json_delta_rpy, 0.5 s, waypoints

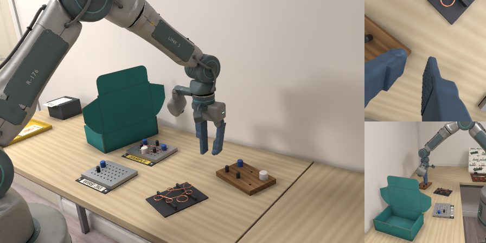R 616 -58 890, -2 3 -100, -24 97 3, 26. Base. Camera -92 -776 1372, 61 70 -36, 73 -68 -9

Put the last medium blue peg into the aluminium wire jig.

{"arm": {"position": {"x": 79.3, "y": -46.5, "z": -22.4}, "rotation": {"roll": -0.5, "pitch": -0.7, "yaw": -5.9}}, "base": {"forward": 0.2, "left": 0.0, "turn_left": 0.0}}
